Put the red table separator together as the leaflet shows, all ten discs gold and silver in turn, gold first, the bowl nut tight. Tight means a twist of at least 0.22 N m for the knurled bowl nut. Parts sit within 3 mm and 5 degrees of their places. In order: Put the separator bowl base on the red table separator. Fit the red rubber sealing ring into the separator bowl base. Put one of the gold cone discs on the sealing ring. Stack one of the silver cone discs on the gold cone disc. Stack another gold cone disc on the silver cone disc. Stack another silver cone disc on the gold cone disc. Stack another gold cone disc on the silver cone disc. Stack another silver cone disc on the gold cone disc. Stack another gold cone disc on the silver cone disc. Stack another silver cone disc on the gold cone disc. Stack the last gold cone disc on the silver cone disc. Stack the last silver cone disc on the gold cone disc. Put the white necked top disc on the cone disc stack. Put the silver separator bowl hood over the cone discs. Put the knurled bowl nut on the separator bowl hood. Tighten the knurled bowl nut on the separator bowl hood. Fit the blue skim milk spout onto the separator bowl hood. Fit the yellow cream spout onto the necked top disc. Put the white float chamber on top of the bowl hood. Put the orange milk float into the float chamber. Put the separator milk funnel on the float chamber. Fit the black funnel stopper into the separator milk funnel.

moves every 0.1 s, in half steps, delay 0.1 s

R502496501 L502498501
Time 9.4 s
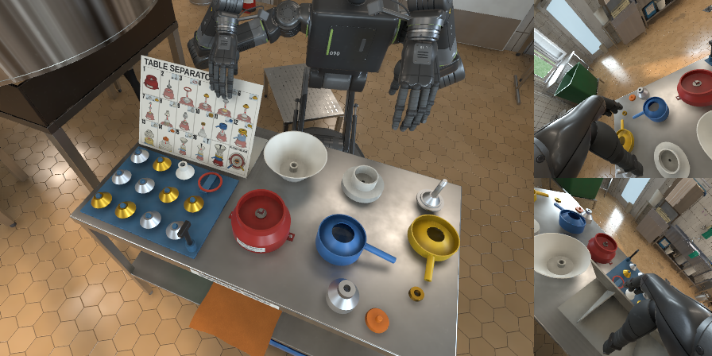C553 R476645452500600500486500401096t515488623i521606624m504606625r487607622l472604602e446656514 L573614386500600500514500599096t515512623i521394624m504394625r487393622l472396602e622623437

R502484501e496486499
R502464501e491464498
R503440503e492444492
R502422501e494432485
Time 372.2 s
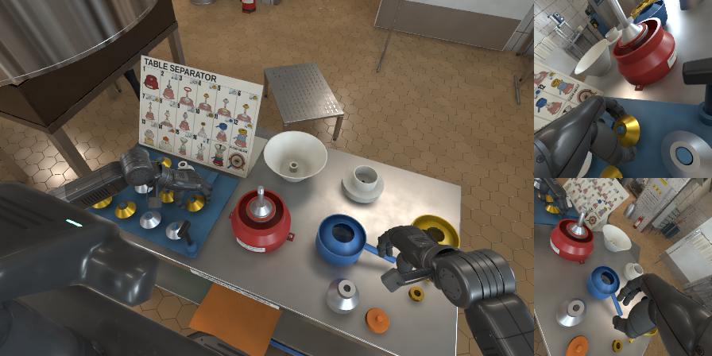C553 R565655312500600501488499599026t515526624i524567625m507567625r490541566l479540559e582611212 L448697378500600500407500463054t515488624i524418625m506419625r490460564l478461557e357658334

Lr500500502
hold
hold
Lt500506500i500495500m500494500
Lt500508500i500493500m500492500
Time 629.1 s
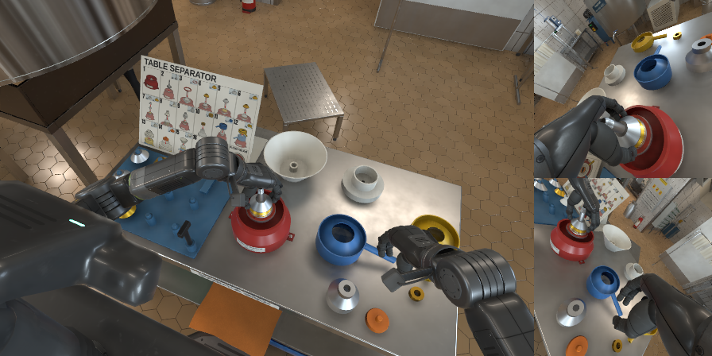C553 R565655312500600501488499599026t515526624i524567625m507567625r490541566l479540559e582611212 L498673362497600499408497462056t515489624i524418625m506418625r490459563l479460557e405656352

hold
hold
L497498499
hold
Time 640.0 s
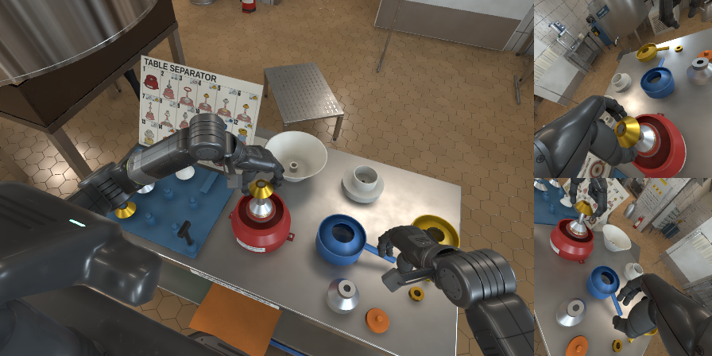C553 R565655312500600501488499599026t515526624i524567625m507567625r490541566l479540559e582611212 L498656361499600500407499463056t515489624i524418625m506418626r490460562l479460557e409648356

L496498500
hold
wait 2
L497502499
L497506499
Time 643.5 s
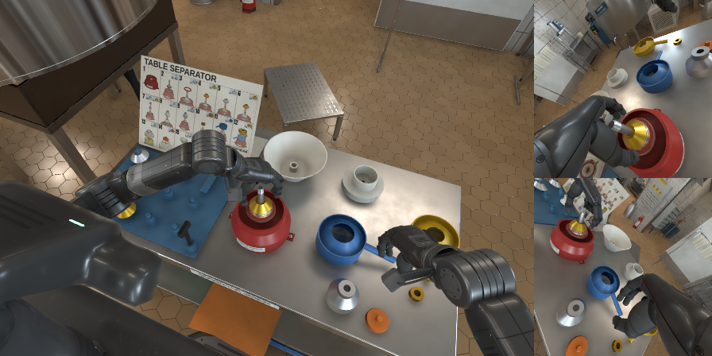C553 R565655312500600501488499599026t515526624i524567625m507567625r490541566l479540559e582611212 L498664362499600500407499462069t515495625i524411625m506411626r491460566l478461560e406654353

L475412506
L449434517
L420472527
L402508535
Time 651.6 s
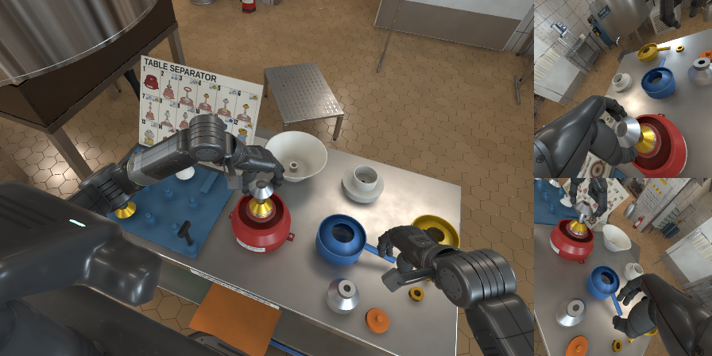C553 R565655312500600501488499599026t515526624i524567625m507567625r490541566l479540559e582611212 L498656361500600500408500462056t515489625i524418626m506419625r490460563l478461556e409649356

hold
hold
hold
L497500499496500502500
L497500499494500501500
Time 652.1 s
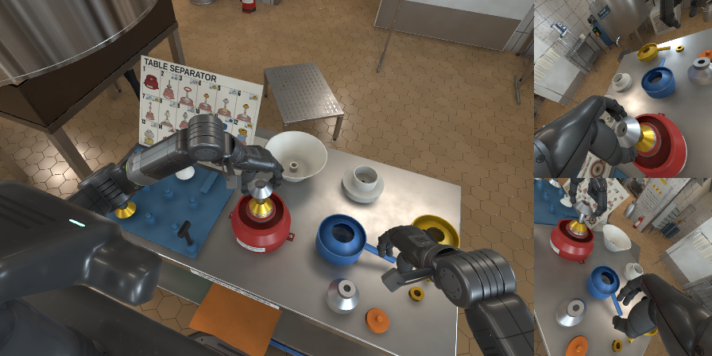C553 R565655312500600501488499599026t515526624i524567625m507567625r490541566l479540559e582611212 L498656362500600500408500462056t515489625i524418626m506419625r490460563l478461556e409649356

L497500499494500501500
L497502499
L497508499498500501500
L497514499
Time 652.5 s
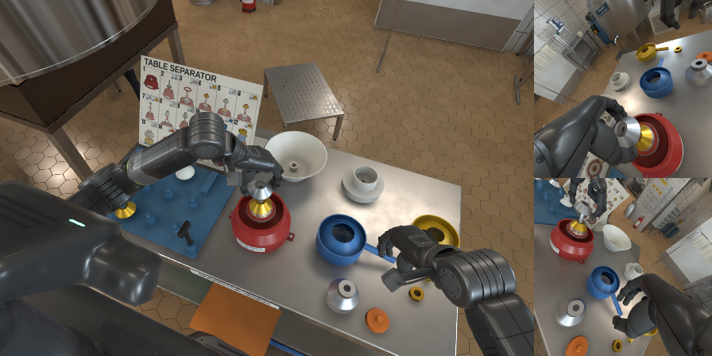C553 R565655312500600501488499599026t515526624i524567625m507567625r490541566l479540559e582611212 L498656361499600497408498462056t515489625i524418626m506419625r490460563l478461556e409649356

L497516499
L497518499
L498526501
L498536501
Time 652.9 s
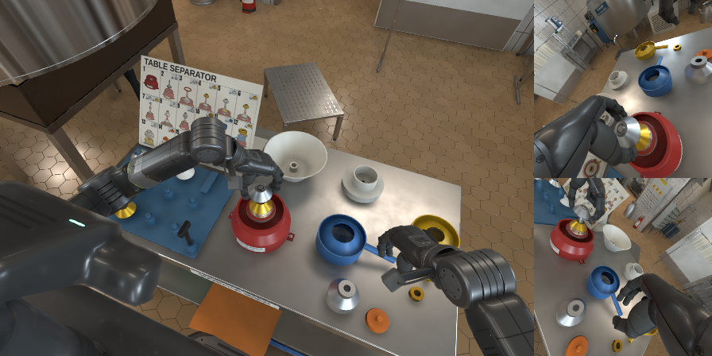C553 R565655312500600501488499599026t515526624i524567625m507567625r490541566l479540559e582611212 L498660361499600496408497462056t515489625i524418626m506419625r490460563l478461556e408651355

L496542500
L497544499
L497534499
L497524499
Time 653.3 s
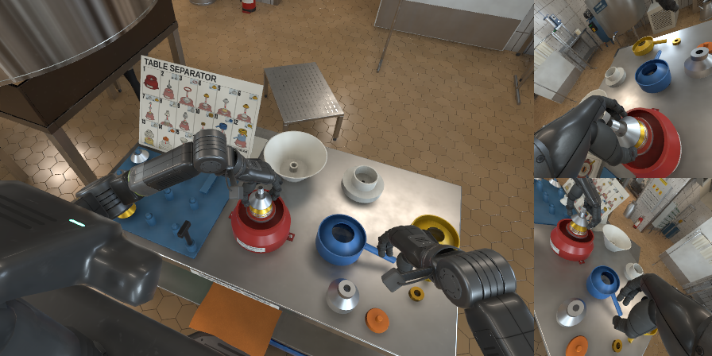C553 R565655312500600501488499599026t515526624i524567625m507567625r490541566l479540559e582611212 L498669361499600496408497462056t515489625i524418626m506419625r490460563l478461556e406655352

hold
hold
hold
hold
Lt500498500i500501500m500501500
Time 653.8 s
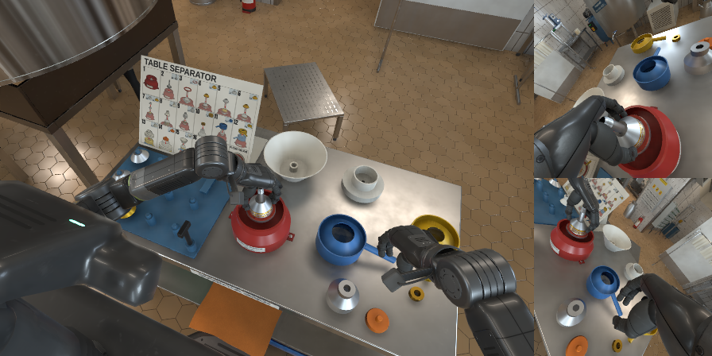C553 R565655312500600501488499599026t515526624i524567625m507567625r490541566l479540559e582611212 L498672361499600496408497462056t515489625i524418626m506419625r490460563l478461556e405657351

Lt500499500i500501500m500501500
Lt500501500i500499500m500499500
Lt500502500i500498500m500498500
Lt500503500i500497500m500497500
Lt500503500i500497500m500497500
Lt500504500i500495500m500495500r500500501l500500501
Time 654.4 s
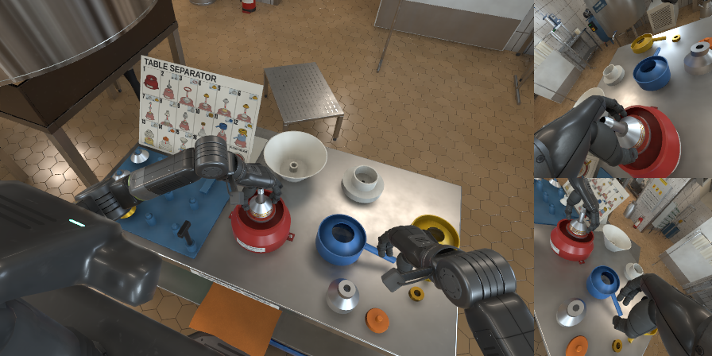C553 R565655312500600501488499599026t515526624i524567625m507567625r490541566l479540559e582611212 L497672361499600496408497462061t515492625i524416626m506416625r490460563l478461556e405657351

Lr500500502l500500502
Lm500497500
Lr500500502l501500502
L497490499
L498468501r500500501
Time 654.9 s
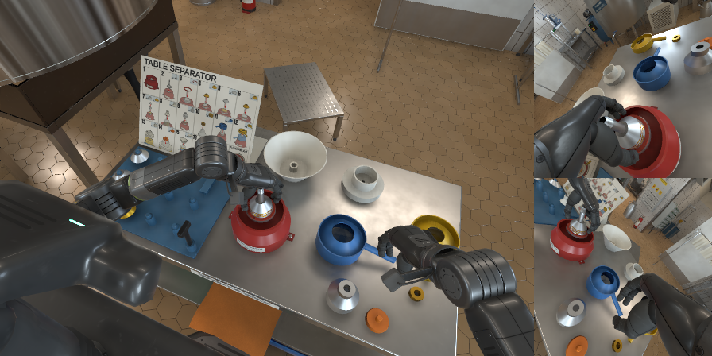C553 R565655312500600501488499599026t515526624i524567625m507567625r490541566l479540559e582611212 L497672361499600496408497462068t515495625i524412626m506412625r490460564l478461558e405657351

L498440501
L497418499
L489412500
L468416503
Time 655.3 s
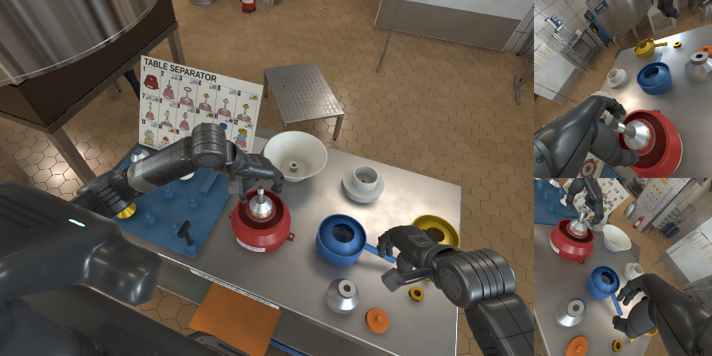C553 R565655312500600501488499599026t515526624i524567625m507567625r490541566l479540559e582611212 L497661361499600496408498462069t515495625i524411626m506411625r490460566l479461559e408652354

L440434506
L411472510
L394506512500502500500
L392530511
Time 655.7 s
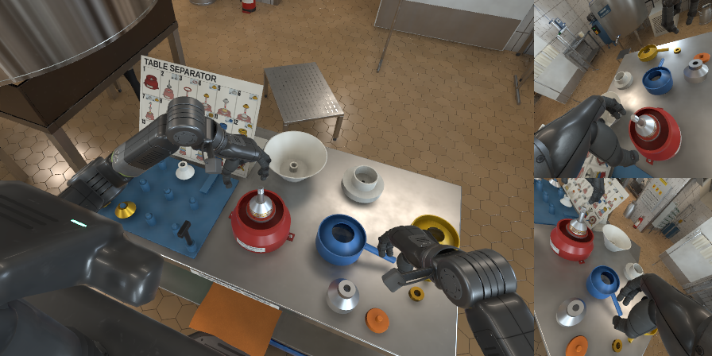C553 R565655312500600501488499599026t515526624i524567625m507567625r490541566l479540559e582611212 L486648363499600496408498462069t515495625i524411626m506411625r490460566l479461559e401646357

L395540510502500499500
L398544511
L398544511
L396544511
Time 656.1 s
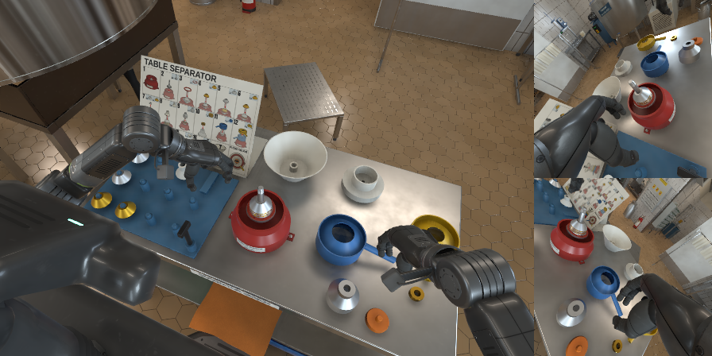C553 R565655312500600501488499599026t515526624i524567625m507567625r490541566l479540559e582611212 L464656365500600497407499462069t515495625i524411626m506411625r490460566l479461559e377651350

L396544512
L396546512502500499500
L398546511
L396546511
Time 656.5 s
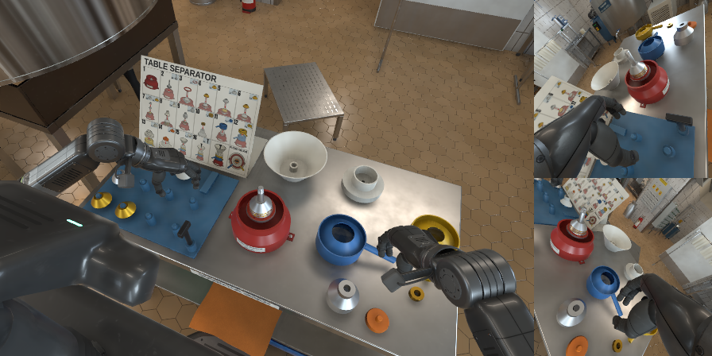C553 R565655312500600501488499599026t515526624i524567625m507567625r490541566l479540559e582611212 L442666368500600498407499462069t515495625i524411626m506411625r490460566l479461559e353649337

L399544513501500502500
L407540511e426406443
L416538507e437360459
L427534507500502500500e462320483
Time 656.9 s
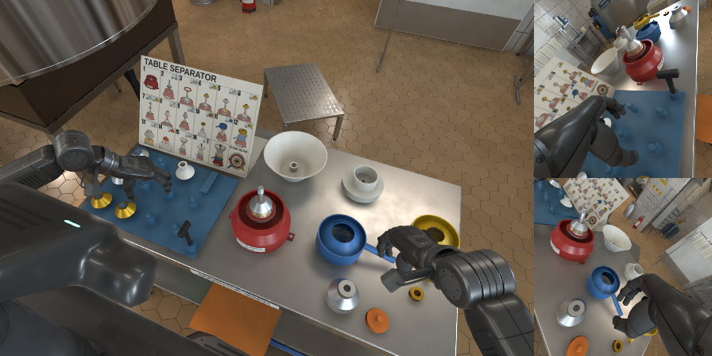C553 R565655312500600501488499599026t515526624i524567625m507567625r490541566l479540559e582611212 L421675370500600499407499462069t515495625i524411626m506411625r490460566l479461559e333634322

L432530509e492326501
L434528513502498499500e506378499
L437530511
L443530509
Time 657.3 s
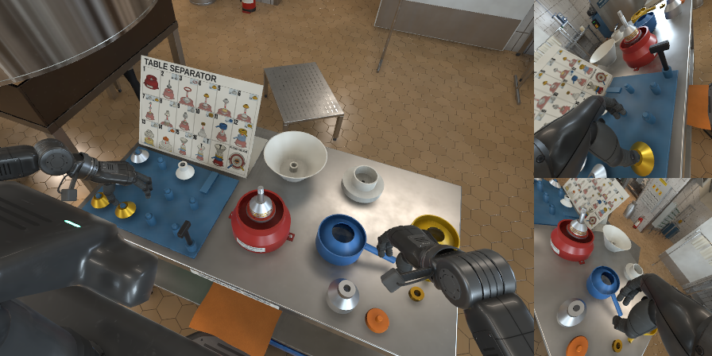C553 R565654312500600501488499599026t515526624i524567625m507567625r490541566l479540559e582611212 L408682372500600499407499464069t515495625i524411626m506411625r490460566l479461559e330601320

L461522506
hold
hold
L502498499
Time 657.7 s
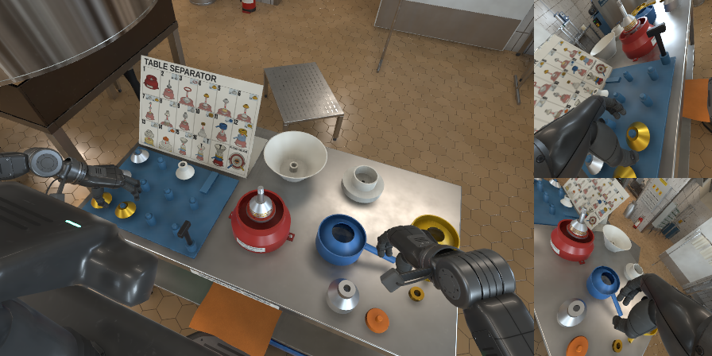C553 R565654312500600501488499599026t515526624i524567625m507567625r490541566l479540559e582611212 L398687373500600500407500463069t515495625i524411626m506411625r490460566l479461559e329599319

hold
hold
L499514498
L498534496503500501500
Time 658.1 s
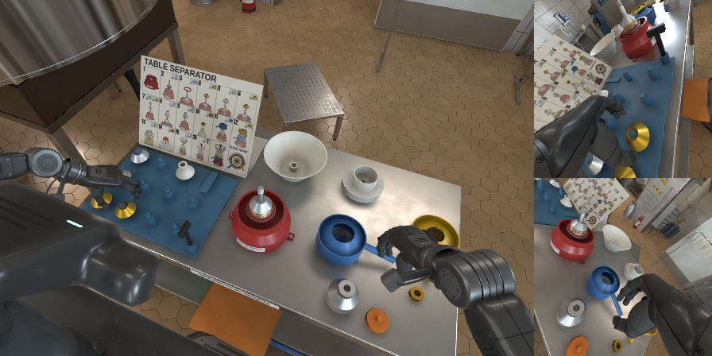C553 R565655312500600501488499599026t515526624i524567625m507567625r490541566l479540559e582611212 L398687373500600500407500463069t515495625i524411626m506411625r490460566l479461559e329599319

L498546496
L499546498
L500530500
hold
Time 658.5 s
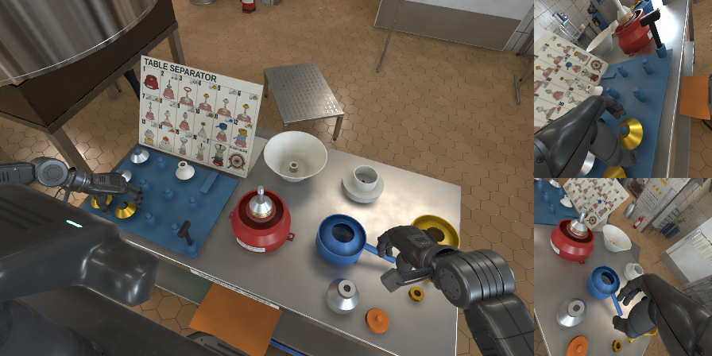C553 R565655312500600501488499599026t515526624i524567625m507567625r490541566l479540559e582611212 L398694372500600501407500463069t515495625i524411626m506411625r490460566l479461559e329605319

hold
hold
hold
L503500501
hold
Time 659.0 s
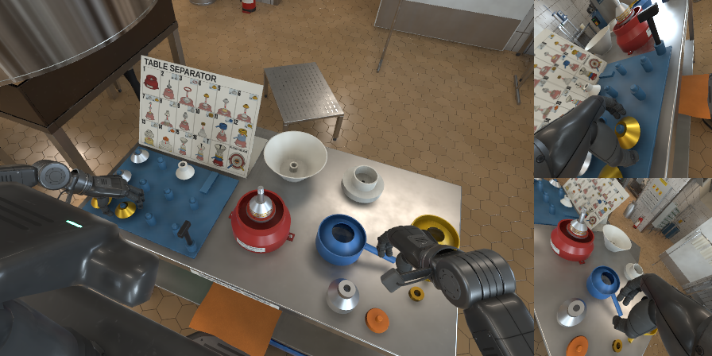C553 R565655312500600501488499599026t515526624i524567625m507567625r490541566l479540559e582611212 L398697372500600501407500463069t515495625i524411626m506411625r490460566l479461559e329607320

L503500501
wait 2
Lm500501500
Lt500496500i500504500m500505500
hold
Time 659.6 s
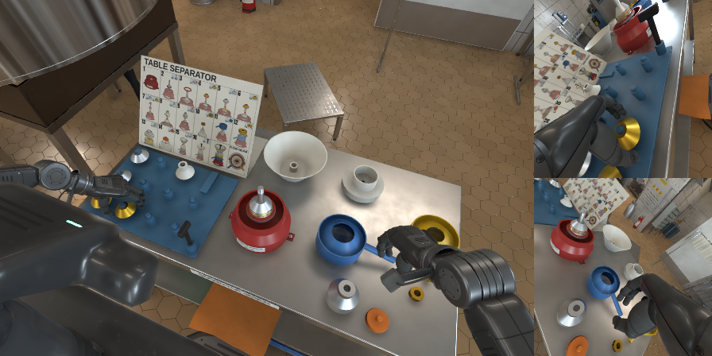C553 R565655312500600501488499599026t515526624i524567625m507567625r490541566l479540559e582611212 L398697372500600501407500463069t515495625i524411626m506411625r490460566l479461559e329607320

L498498501t500496500i500504500m500505500
Lt500496500i500504500m500504500
hold
Li500501500
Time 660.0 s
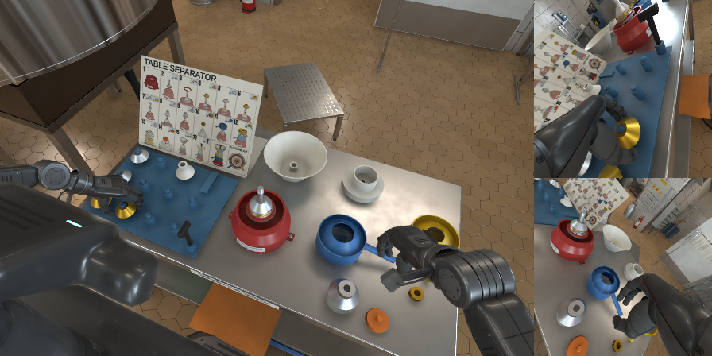C553 R565655312500600501488499599026t515526624i524567625m507567625r490541566l479540559e582611212 L398697372500600501407500463058t515491625i524416626m506418625r490460566l479461559e329607320

Lt500498500r500500498l500500499
Li500501500l500500498
Lm500502500r500499498
Lt500498500r500499498l500500498
hold
Lt500497500
hold
Li500501500
hold
L503480501
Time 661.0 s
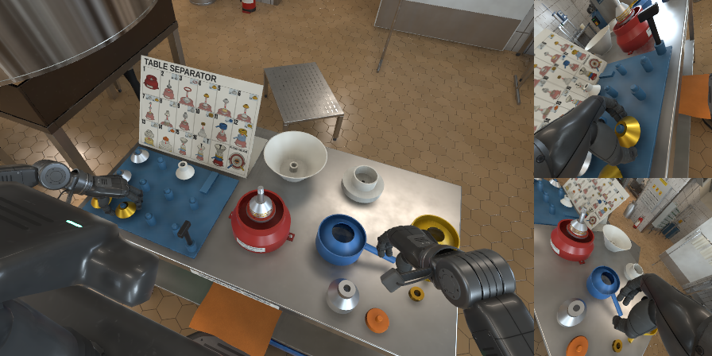C553 R565655312500600501488499599026t515526624i524567625m507567625r490541566l479540559e582611212 L398697372500600501407500463056t515489625i524418626m506419625r490459562l478461556e329607320

L504454500
L529438496
L564438492
L587444489497502499500
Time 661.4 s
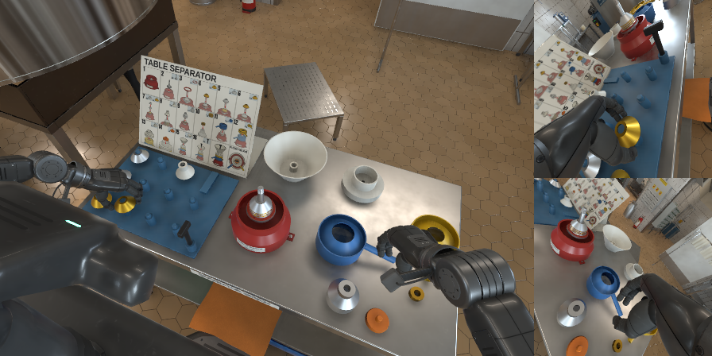C553 R565654312500600501488499599026t515526624i524567625m507567625r490541566l479540559e582611212 L402688372500600501407500463056t515489625i524418626m506419625r490459562l478461556e329601319

L587454489497500499500
L586458492500498500500e518676507
L594454495e552662535
L603450493
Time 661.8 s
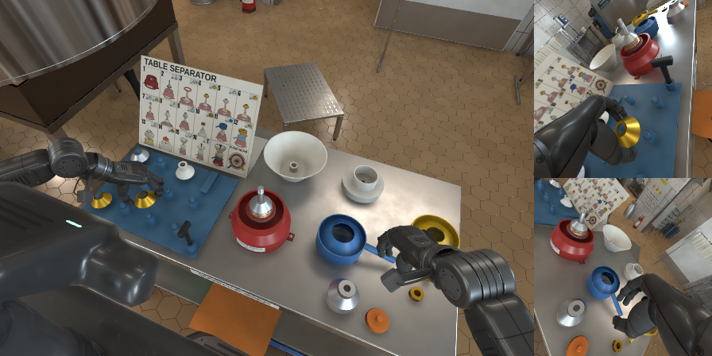C553 R565655312500600501488499599026t515526624i524567625m507567625r490541566l479540559e582611212 L418679370500600500407500463056t515489625i524418626m506419625r490459562l478461556e330626320

L606452490
L606452488
L606450488
L604450489
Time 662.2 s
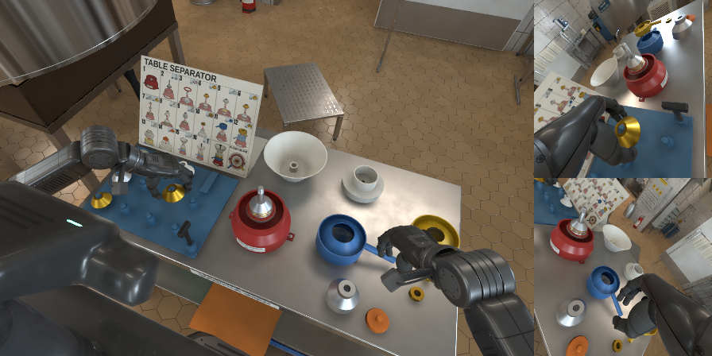C553 R565655312500600500488500599026t515526624i524567625m507567625r490541566l479540559e582611212 L443668367500600500407500463056t515489625i524418626m506419625r490459562l478461556e349647335

L604450489
L602450489
L602450489
L602452489
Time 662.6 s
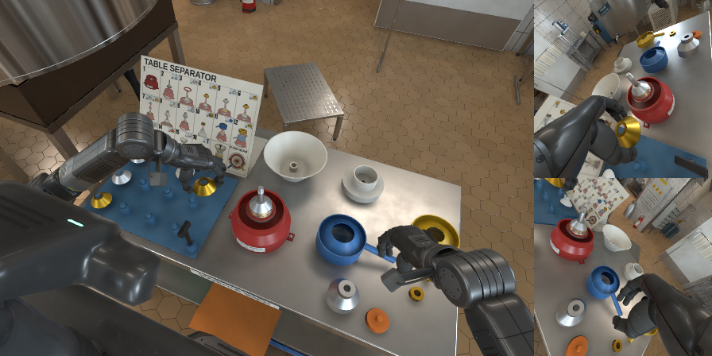C553 R565655312500600500488500599026t515526624i524567625m507567625r490541566l479540559e582611212 L465657365499600500407500463056t515489625i524418626m506419625r490459562l478461556e374651350

L604456489
L603466487
L603486487
L587510489502500499500
